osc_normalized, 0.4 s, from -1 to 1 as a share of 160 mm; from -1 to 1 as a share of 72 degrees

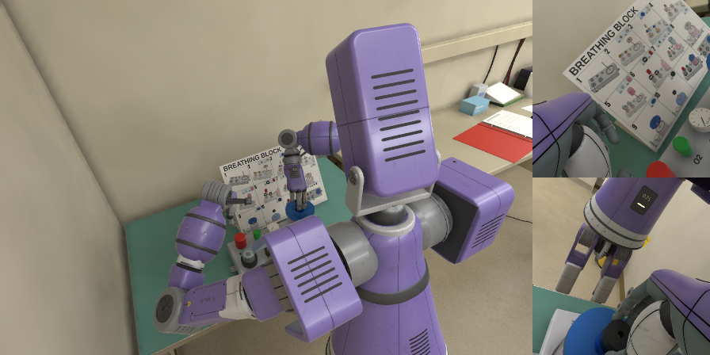R 414 -58 196, -1 -1 -100, -93 36 1, 33, tips 15 23 125, 24 71 126, 6 71 125, -10 40 66. L 441 183 212, 0 0 -100, -92 39 0, 19, tips 17 -23 107, 17 -70 108, 6 -44 74, -10 -40 66. Base. Camera -256 347 910, 73 -31 -61, -43 -90 -7

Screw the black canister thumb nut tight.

[0.002, 0.001, -0.001, 0.000, -0.004, -0.025, 0.69, 0.000, 0.049, -0.011, -0.005, -0.026, -0.008, 0.000, -0.021, -0.006, 0.000, 0.000, 0.000, 0.000, 0.000, 0.000, 0.000, 0.000, 0.000, 0.59, 0.000, 0.000, 0.000, 0.000, 0.000, 0.000, 0.000, 0.000, 0.000, 0.000, 0.000, 0.000, 0.000, 0.000, 0.000]
